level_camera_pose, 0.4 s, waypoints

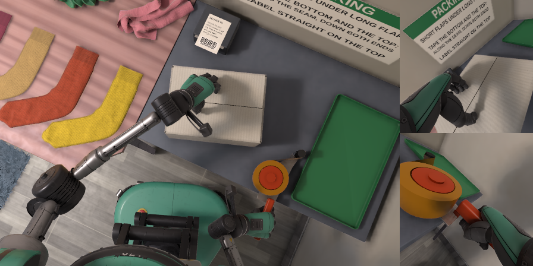R 198 1212 -121, 22 97 4, 97 -22 -6, 0, tips 37 72 95, 19 34 99, 6 30 77, -8 26 75, -19 26 79. L 11 1050 224, 10 99 -5, -61 3 -79, 60, tips 15 -9 124, 21 -84 126, 4 -84 125, -12 -85 122, -27 -84 111. Base. Camera 1199, -1 99 12, 100 1 0
R549803220522597504597478494000t500500500i500500500m500500500r500500500l500500500 L503762306510599495439503421060t500500500i500500500m500500500r500500500l500500500 B500500500

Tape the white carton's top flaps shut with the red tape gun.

R556786226521598496597479507000t498511487i500498499m500501497r500500496l501499498 L502764306510599495439502421061t501501500i500499500m500499500l499497499
